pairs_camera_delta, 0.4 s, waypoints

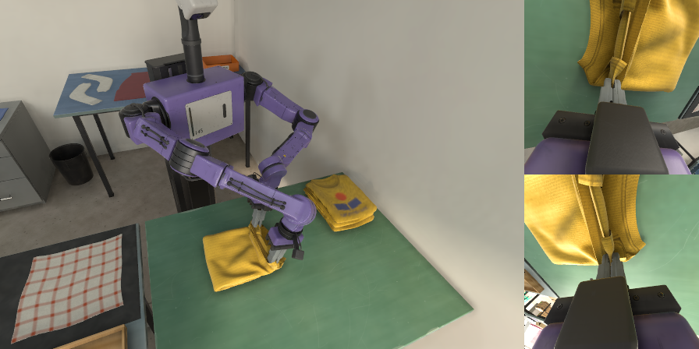R 35 261 841, -32 79 52, 88 4 48, 5. L -19 168 950, -25 88 39, -88 -4 -48, 4. Base. Camera 789, 4 -76 -64

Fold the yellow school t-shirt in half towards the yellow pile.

R: position x=+4 y=+0 z=+2 rotation rx=+0.0 ry=+0.2 rz=-0.3 grip=+13 | L: position x=+3 y=+1 z=+1 rotation rx=+0.0 ry=+0.2 rz=-0.3 grip=+11 | base forward=+0 left=+0 turn_left=+0.0
